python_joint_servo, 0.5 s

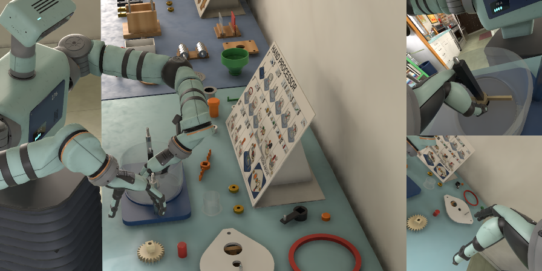R joints 100 99 -68 102 128 -76 25, 541 -348 230, 0 0 -100, 91 42 0, 81, tips 13 -10 103, 18 89 104, 3 89 105. L joints 93 31 -70 78 158 -105 -21, 433 -16 49, -29 22 -93, 59 81 0, 39, tips 12 -14 104, 20 -65 105, 6 -66 105. Torso joints 155. Base. Camera 1019 -1280 1082, -28 79 -55, 95 31 -4
right.servo_j([1.753, 1.732, -1.187, 1.780, 2.228, -1.322, 0.443])
right.gripper.move(0.081)
right.move_thumb(0.013, -0.010, 0.103)
right.move_index(0.018, 0.089, 0.104)
right.move_middle(0.003, 0.089, 0.105)
left.servo_j([1.625, 0.537, -1.222, 1.366, 2.750, -1.831, -0.369])
left.gripper.move(0.039)
left.move_thumb(0.012, -0.014, 0.104)
left.move_index(0.020, -0.065, 0.105)
left.move_middle(0.006, -0.066, 0.105)
torso.move(0.155)
base.move(0.000, 0.000, 0.000)

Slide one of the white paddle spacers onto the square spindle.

right.servo_j([1.752, 1.730, -1.188, 1.779, 2.227, -1.321, 0.442])
left.servo_j([1.646, 0.517, -0.982, 1.371, 2.854, -2.097, -0.070])
left.gripper.move(0.040)
